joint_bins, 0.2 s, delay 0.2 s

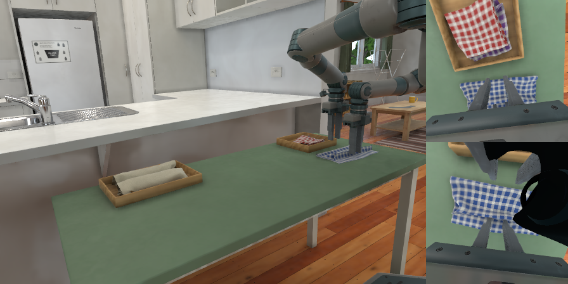R joints 51 38 -83 119 54 -89 82, 441 -154 26, 0 0 -100, -5 -100 0, 31. L joints 83 -9 -115 73 91 -64 -99, 553 -161 67, 0 -1 -100, -5 -100 1, 36. Torso joints 739. Base. Camera -260 1013 413, 82 -51 -25, -54 -84 -5

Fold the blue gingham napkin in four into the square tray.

128 128 128 125 128 129 126 64 128 128 128 126 128 128 126 72 128 128 128 128
